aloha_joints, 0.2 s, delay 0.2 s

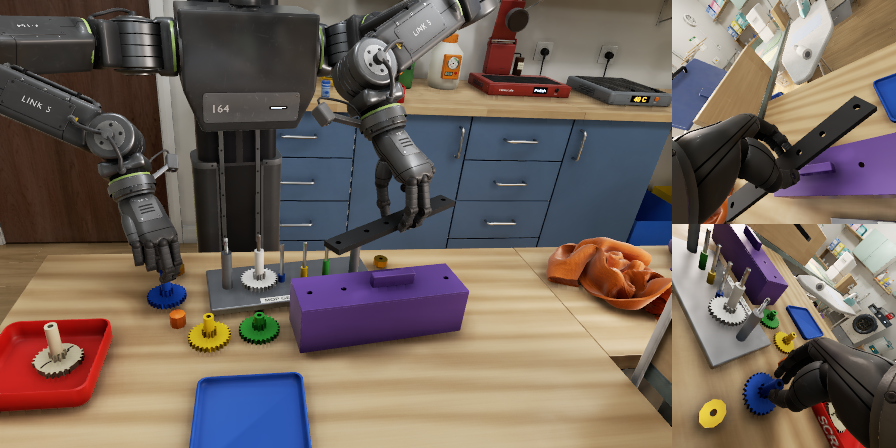R joints 103 65 -123 130 46 -48 62, 451 -195 51, -1 0 -100, 93 37 -1, 15, tips 13 26 105, 20 53 105, 5 53 105, -8 34 56, -18 32 50. L joints 121 24 -123 99 77 -70 99, 582 112 177, 0 0 -100, -92 -39 0, 23, tips 11 -22 104, 19 -57 105, 5 -57 105, -9 -36 47, -18 -35 43. Torso joints 713. Base. Camera 1121 -181 481, -83 32 -47, 32 94 7
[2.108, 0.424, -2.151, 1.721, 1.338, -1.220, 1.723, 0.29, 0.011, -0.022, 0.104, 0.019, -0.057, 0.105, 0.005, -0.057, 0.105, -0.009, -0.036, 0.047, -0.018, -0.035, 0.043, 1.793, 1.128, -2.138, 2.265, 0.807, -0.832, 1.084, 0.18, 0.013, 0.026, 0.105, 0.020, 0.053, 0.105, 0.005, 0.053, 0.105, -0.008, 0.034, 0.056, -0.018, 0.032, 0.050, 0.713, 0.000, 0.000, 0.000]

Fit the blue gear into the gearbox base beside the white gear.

[2.108, 0.424, -2.151, 1.720, 1.339, -1.220, 1.723, 0.10, 0.013, -0.040, 0.100, 0.019, -0.049, 0.103, 0.005, -0.049, 0.102, -0.009, -0.036, 0.047, -0.018, -0.035, 0.043, 1.780, 1.125, -2.138, 2.263, 0.791, -0.830, 1.094, 0.00, 0.013, 0.031, 0.105, 0.020, 0.048, 0.105, 0.005, 0.048, 0.105, -0.009, 0.034, 0.056, -0.018, 0.032, 0.049, 0.713, 0.000, 0.000, 0.000]
